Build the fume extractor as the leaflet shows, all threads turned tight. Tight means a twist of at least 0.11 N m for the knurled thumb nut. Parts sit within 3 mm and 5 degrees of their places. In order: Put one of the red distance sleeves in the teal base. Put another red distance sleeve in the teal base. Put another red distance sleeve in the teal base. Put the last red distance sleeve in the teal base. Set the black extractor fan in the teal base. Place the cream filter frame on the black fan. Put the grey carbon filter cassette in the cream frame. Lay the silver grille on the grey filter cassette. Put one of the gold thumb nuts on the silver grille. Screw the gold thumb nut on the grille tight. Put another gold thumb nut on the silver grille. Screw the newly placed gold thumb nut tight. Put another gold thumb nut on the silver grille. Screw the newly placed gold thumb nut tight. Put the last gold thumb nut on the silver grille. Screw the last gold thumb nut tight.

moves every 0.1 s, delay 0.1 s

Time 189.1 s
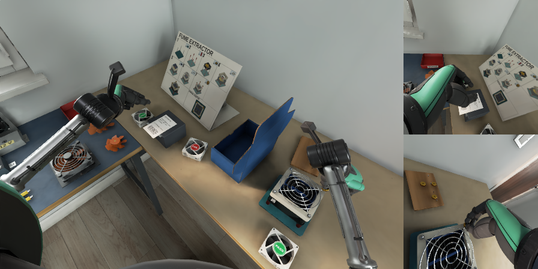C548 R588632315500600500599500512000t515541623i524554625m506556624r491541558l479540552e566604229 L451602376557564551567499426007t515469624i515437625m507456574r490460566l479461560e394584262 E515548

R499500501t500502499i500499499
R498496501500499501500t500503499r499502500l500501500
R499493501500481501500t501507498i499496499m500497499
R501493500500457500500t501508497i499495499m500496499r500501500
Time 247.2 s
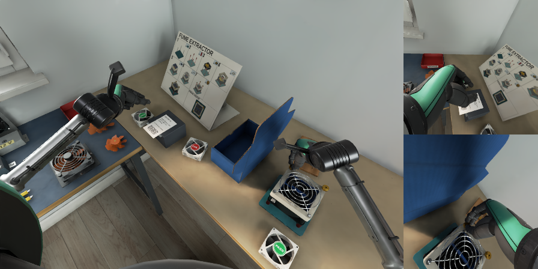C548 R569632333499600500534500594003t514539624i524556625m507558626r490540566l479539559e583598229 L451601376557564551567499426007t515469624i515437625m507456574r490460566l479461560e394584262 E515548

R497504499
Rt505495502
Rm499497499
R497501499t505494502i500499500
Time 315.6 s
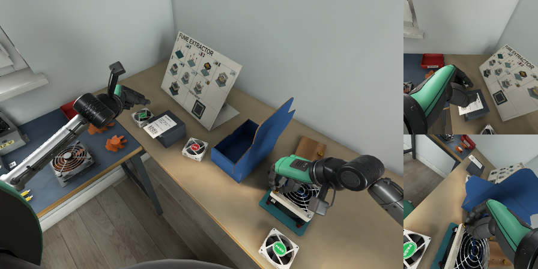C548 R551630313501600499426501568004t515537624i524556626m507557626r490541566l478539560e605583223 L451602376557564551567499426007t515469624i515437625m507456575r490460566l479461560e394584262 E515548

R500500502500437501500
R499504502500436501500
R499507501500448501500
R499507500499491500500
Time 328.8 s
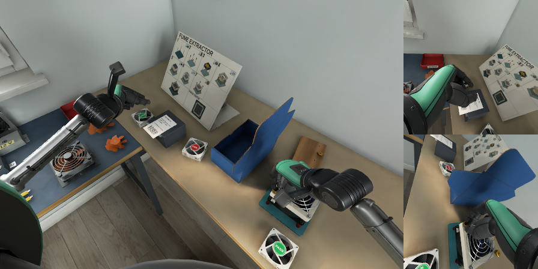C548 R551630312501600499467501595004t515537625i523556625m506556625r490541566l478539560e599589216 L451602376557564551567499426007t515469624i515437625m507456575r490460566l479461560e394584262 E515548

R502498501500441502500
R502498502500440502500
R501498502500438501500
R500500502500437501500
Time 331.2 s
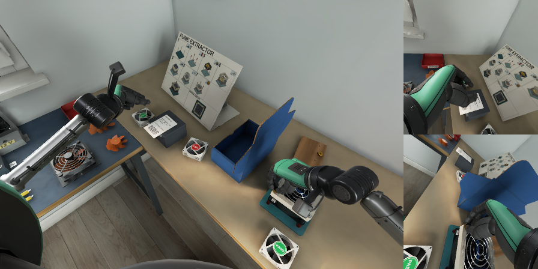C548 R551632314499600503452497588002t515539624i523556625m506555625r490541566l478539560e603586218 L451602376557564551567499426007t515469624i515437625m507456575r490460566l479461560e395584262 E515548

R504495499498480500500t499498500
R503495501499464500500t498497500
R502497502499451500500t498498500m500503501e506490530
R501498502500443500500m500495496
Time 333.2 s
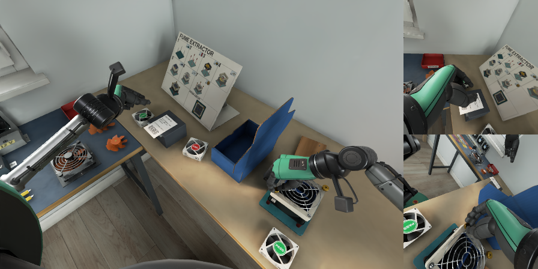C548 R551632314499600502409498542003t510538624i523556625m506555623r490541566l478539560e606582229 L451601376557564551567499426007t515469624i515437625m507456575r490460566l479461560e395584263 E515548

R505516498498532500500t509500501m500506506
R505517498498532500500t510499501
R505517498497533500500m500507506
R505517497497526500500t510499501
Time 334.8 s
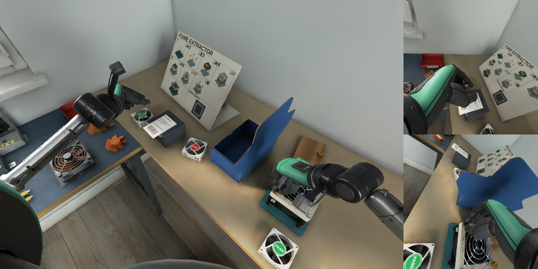C548 R552629312499600499455501589008t516538624i523556625m505564631r490541566l478539560e603585218 L451601376557564551567499426007t515469624i515437625m507456575r490460566l479461560e394584262 E515548

Rm501493495
hold
hold
R500501500500502500500
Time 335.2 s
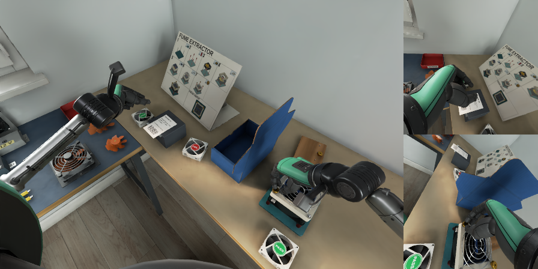C548 R552629312499600499456501590004t515537624i523556625m506557625r490541566l478539560e604585218 L451601376557564551567499426007t515469624i515437625m507456575r490460566l479461560e395584262 E515548

R499504501500512500500
R497506502500518500500
R497504501501494500500
R499500500500462499500e518482515
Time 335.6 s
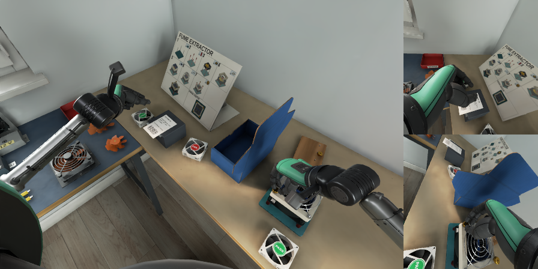C548 R551630313499600498468501595004t515537624i523556625m506556625r490541566l478539560e600588217 L451602376557564551567499426007t515469624i515437625m507456575r490460566l479461560e394584262 E515548

R503498501500444499500
R503498502500440501500
R502498502500439501500e498495539
R500498502500438501500
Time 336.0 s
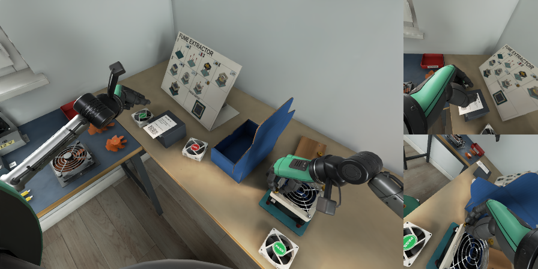C548 R551631313501600498418502557004t515537624i523556625m506556625r490541566l478539560e606581226 L451602376557564551567499426007t515469624i515437625m507456575r490460566l479461560e394584262 E515548

R499500501500436501500
R500502501500438501500
R500505501500456501500
R500509501
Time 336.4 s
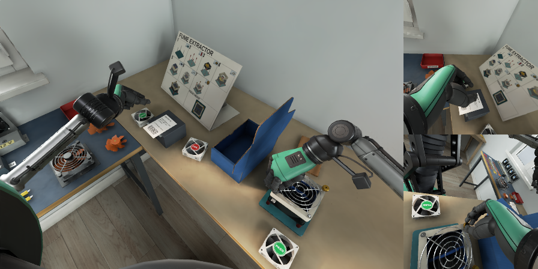C548 R552631313501600500404501473004t515537624i523556625m506556625r490541566l478539560e600580245 L451601376557564551567499426007t515469624i515437625m507456575r490460566l479461560e394584262 E515548

R500510499499505500500
R502511499500521500500
R502513499499529500500m500502502
R503514500499532500500t502501500m500502503
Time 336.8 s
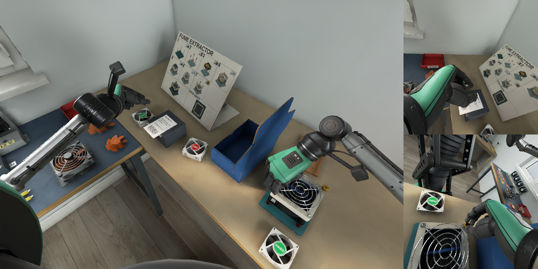C548 R551632314500600501405500469004t513537624i523556625m506555623r490541566l478539560e600581247 L451601376557564551567499426007t515469624i515437625m507456575r490460566l479461560e395584263 E515548

R503515500499533500500m500503503
R503516499499532500500t505501500m500503504
R503517499498532499500
R504517499498532499500t507501500m500504504
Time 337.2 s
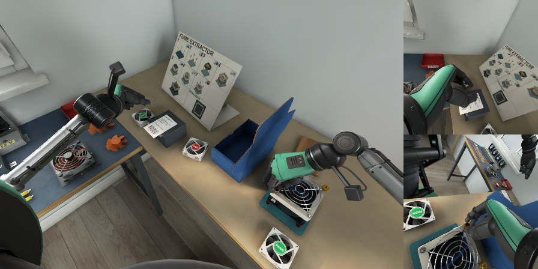C548 R551632314499600501401499513003t511537624i523556625m506555623r490541566l478539560e604582236 L451601376557564551567499426007t515469624i515437625m507456575r490460566l479461560e395584263 E515548

R505517499498533500500t508501500m499505505
R505517499498533500500t509501500
R505517499498532500500t510501501m499506506
R505517498498532500500t512501501
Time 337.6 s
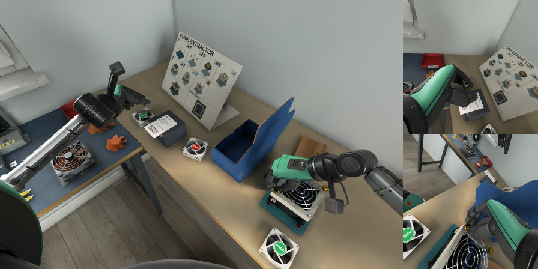C548 R550632314499600501416499555004t510537624i523556625m506554623r490541566l478539560e606582227 L451601376557564551567499426007t515469624i515437625m507456575r490460566l479461560e395584263 E515548

R506517498497532500500
R506517498497532500500t513502500m500507506
R505511498497523500500t512501500m500506505
R500503497m500499499
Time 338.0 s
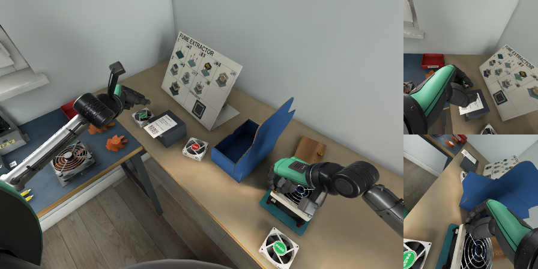C548 R552632314500600501447499585003t516540623i523557625m506560629r490541566l478539560e604585220 L451601376557564551567499426007t515469624i515437625m507456575r490460566l479461560e395584263 E515548

R499496498499493500500t508496502i500498500m500496496
R499492499500478500500t506495502m500495496
R500492499500462500500t497497501m500495496
R502496500500449500500t493499500m500496498e505489530
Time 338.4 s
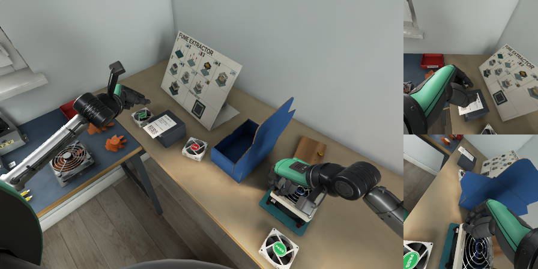C549 R551631313500600499443501582005t524538625i524556626m506559627r490541566l478539560e605583220 L451601376557564551567499426007t515469624i515437625m507456575r490460566l479461560e394584261 E515548

R502499501500441500500t492500500m500499500e496496539
R500499502500438501500
R499500502499437501500
R499501502499437501500
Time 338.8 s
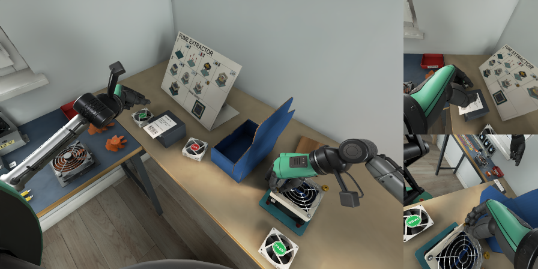C548 R551630313501600500402501519004t516537625i524556626m506556625r490541566l478539560e604581234 L451601376557564551567499426007t515469624i515437625m507456575r490460566l479461560e394584262 E515548

R499505501500454501500
R500509500500478500500
R501510498500503500500
R502511499499520499500m501502502
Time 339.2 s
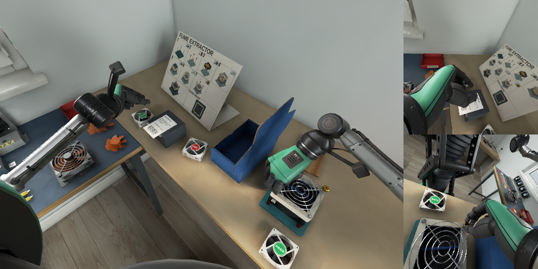C548 R551632313499600500410500457003t515537625i524556626m506554624r490541566l478539560e598580249 L451602376557564551567499426007t515469624i515437625m507456575r490460566l479461560e395584262 E515548

R502513499499530499500t500501499m501503502
R503514499499532499500t501501499
R503515499499533500500m500504503
R503516499498533500500t504502500
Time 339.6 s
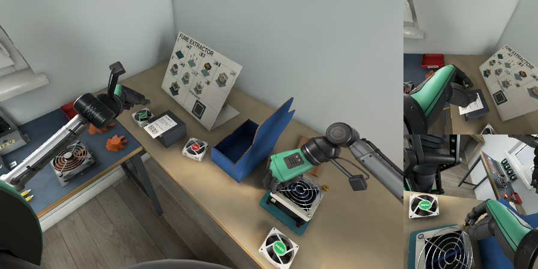C548 R551632314500600501401500489004t512536624i524556626m507555623r490541566l478539560e602581242 L451601376557564551567499426007t515469624i515437625m507456575r490460566l479461560e395584263 E515548

R504516499498532500500m500504504
R504517499498532499500t507502501m500505505
R504517499498533499500
R504517498498533500500t509501501m499505506
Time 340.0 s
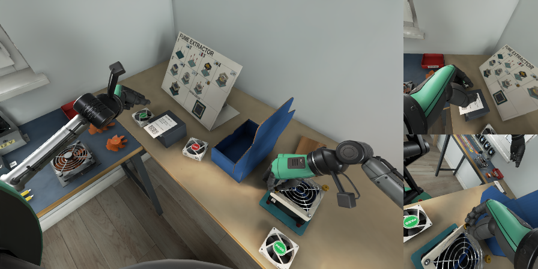C548 R551632314499600501406499533003t510538624i524556626m507555623r490541566l478539560e605582232 L451601376557564551567499426007t515469624i515437625m507456575r490460566l479461560e395584263 E515548

R504517498498532500500t510501500m499506506
R504517497497532500500t512501500
R505518497497533500500t513501500m500507506
R505518497497533500500t513502500m500508506
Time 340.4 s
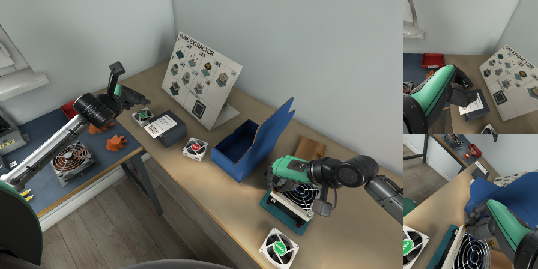C548 R550632314499600501429499570003t510537624i524556626m506554624r490541566l478539560e606583224 L451601376557564551567499426007t515469624i515437625m507456575r490460566l479461560e395584263 E515548

R505518497497524500500t513502500
R501517498498512501500m500502502
Rt510497502m500496498
Rt510496502m500495496
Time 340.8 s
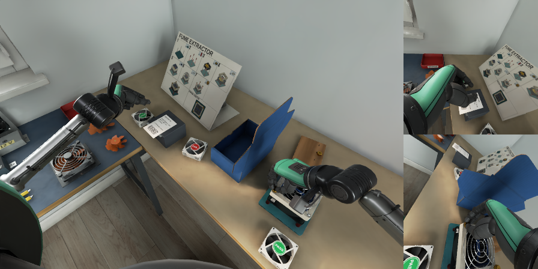C548 R551632314499600501455499589003t515541623i524557626m506562630r490541566l478539560e603586219 L451601376557564551567500426007t515469624i515437625m507456575r490460566l479461560e394584263 E515548

R499516498t510494502i499499499
R499510498t510488502i499506499m500504497
R499501497t510481502i500512499m500510498
R501491499499502501500t510479502i500512499
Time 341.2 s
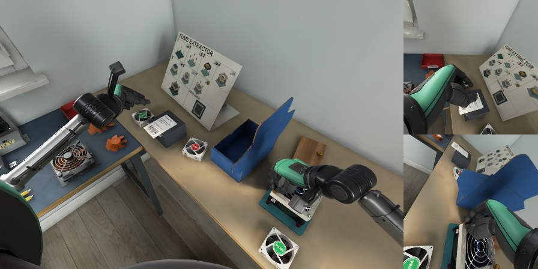C548 R551632314500600500455500589003t516541623i524558625m506559626r490541566l478539560e603586219 L451601376557564551567499426007t515469624i515437625m507456575r490460566l479461560e395584262 E515548

R505483503500504500500t503484501i500506500m500504500
R517483513500510500500t493499500i500500501
R529491523500517500500t491505500m500499501
R538498530500522500500
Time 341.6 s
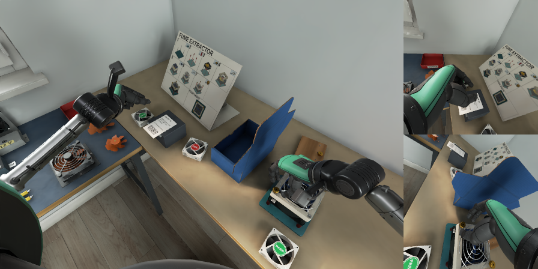C548 R554628315500600499461501592032t522521625i524569625m506567625r490541566l478539560e604585219 L451601376557564551567499426007t515469624i515437625m507456575r490460566l479461560e394584262 E515548

R541502533500524500500i500499500
R542505534500525500500
R542508533500525500500t499501500
R541511532501524499500
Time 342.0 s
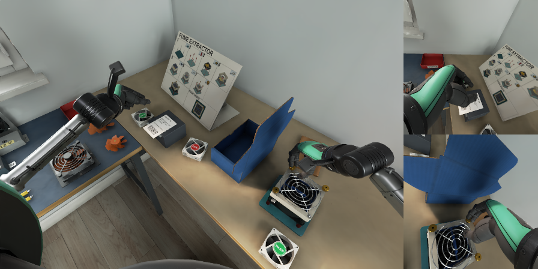C548 R570628328499600498493502600026t516526625i524567625m506567626r490541566l478539560e600587225 L451601376557564551567499426007t515469624i515437625m507456575r490460566l479461560e394584262 E515548

R540514532501524499500
R540516532501524499500
R540518531500524499500
R539520531500523499500
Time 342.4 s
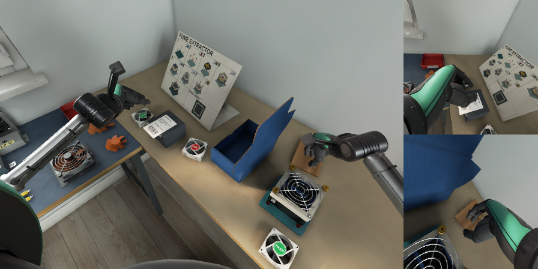C548 R587634341498600499527502596025t515527625i524567625m506567626r490541566l478539560e595590234 L451601376557564551567499426007t515469624i515437625m507456575r490460566l479461560e394584262 E515548

R538521531501523499500
R537521529501522499500
R535521528501521499500
R529517523500517499500
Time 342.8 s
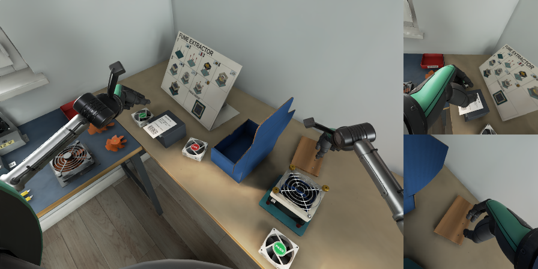C548 R603642354498600499556502583025t515527625i524567625m506567626r490541566l478539560e588589249 L451601376557564551567499426007t515469624i515437625m507456575r490460566l479461560e394584262 E515548

R521512517500512499500
R512507510501507499500
hold
R501500500
